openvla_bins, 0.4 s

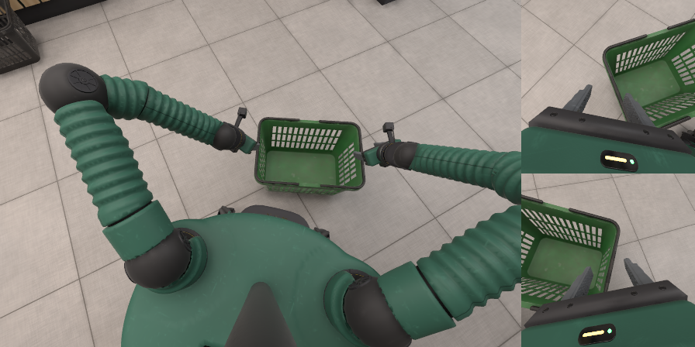R 391 -85 882, 1 -15 99, 91 -40 -7, 70. L -47 -124 884, 20 -10 97, 81 58 -11, 70. Base. Camera 1100, 0 -36 -93

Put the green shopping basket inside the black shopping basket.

132 119 131 153 120 170 162 144 121 133 152 126 77 163 128 128 128
